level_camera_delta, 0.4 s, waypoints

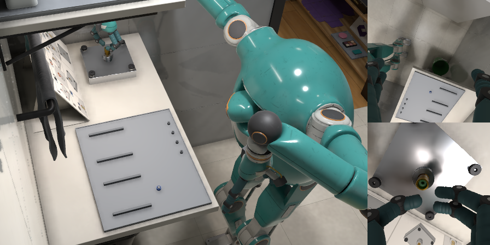R -210 1243 1508, 0 100 1, 85 0 -52, 15, tips 0 -18 130, 12 16 131, -12 13 130. L 222 1030 728, 1 100 0, -76 1 -65, 126, tips 0 75 145, 12 -74 147, -12 -74 147. Base. Camera 1350, 5 74 68, 100 -6 0

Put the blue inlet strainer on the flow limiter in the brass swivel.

R552491358500500500502t500499500i500501500m500504500 L500500500 B500500500
